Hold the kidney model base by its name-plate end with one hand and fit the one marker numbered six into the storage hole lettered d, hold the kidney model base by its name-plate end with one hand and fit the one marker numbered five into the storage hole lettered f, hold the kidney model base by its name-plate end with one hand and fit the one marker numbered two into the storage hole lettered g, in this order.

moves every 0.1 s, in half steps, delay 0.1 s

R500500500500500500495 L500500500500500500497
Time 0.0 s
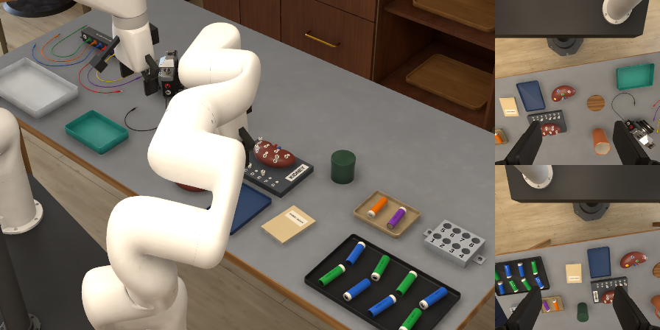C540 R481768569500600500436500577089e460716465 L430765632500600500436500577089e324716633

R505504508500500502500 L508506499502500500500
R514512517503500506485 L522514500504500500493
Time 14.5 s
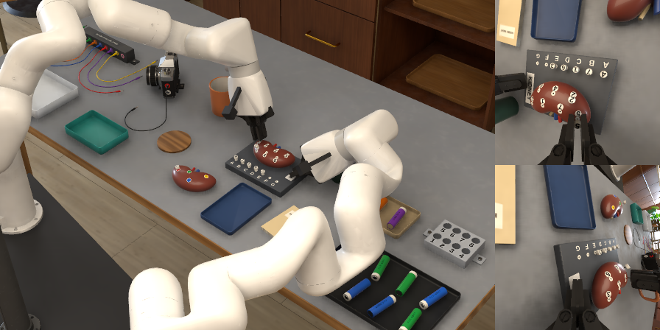C540 R518829627431568525455433560000e520774514 L496821656519593470419532549008e393730629

L497472506
L500468486509504505500
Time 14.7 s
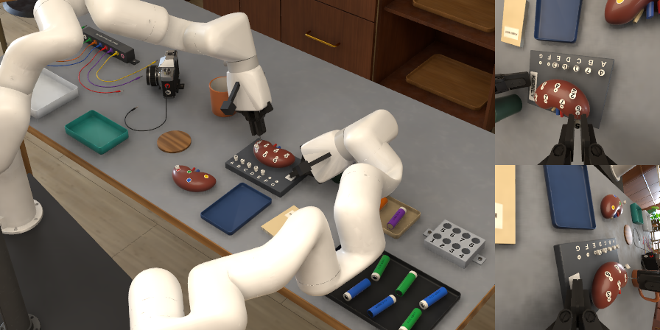C540 R518829627431568525455434560000e520774514 L495817657520593470419533549008e392729629

L508460465519510510500
L519464434526516513500
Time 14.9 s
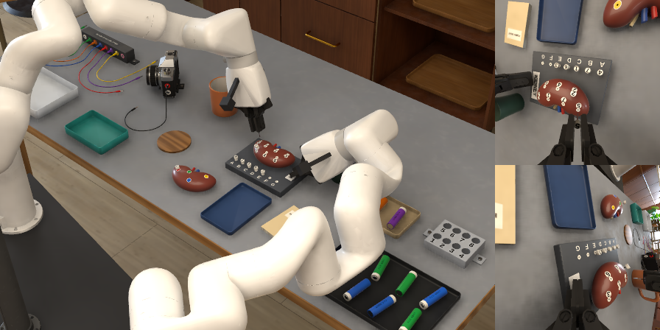C540 R518829627431568525455434560000e520774514 L495813656518595473419530551008e391728627

L519484421530516517500
L520514409528516515500
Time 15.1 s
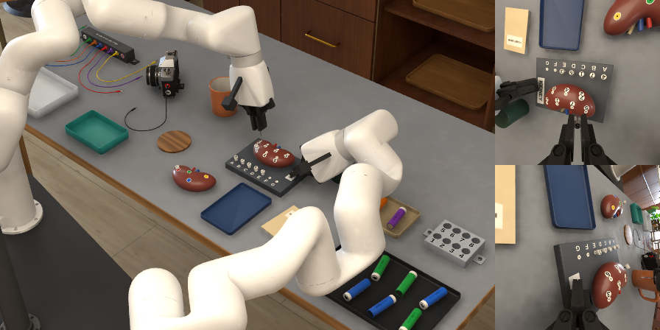C540 R518829627431568525455434560000e520774514 L496810651513597478421524556008e391728626

L523536403526514513500
L520552409521512512500e531526450
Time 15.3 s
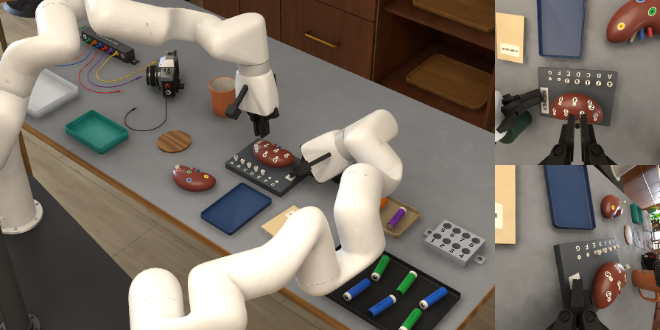C540 R518829627431568525455434560000e520774514 L499811640506599489423512563008e395730619

L518548424519510510500
L511542454513506505500
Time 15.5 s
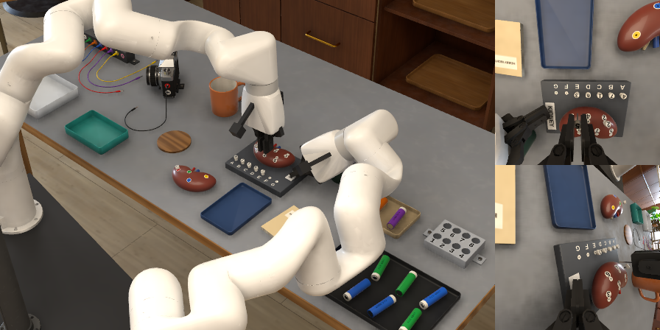C540 R518829627431568525455434560000e520774514 L501817631502600496426504567008e398733614

L506538481
L500526498
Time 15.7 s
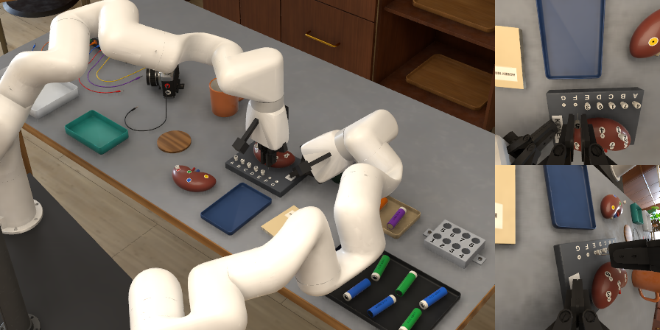C540 R518829627431568525455433560000e520774514 L502819627500600500427500568008e398734613

R500530496
hold
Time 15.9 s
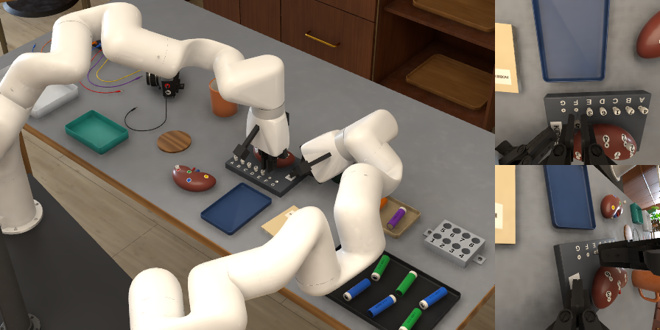C540 R518829627431568525455433560000e520774514 L502823627500600500427500568008e399735613

hold
hold
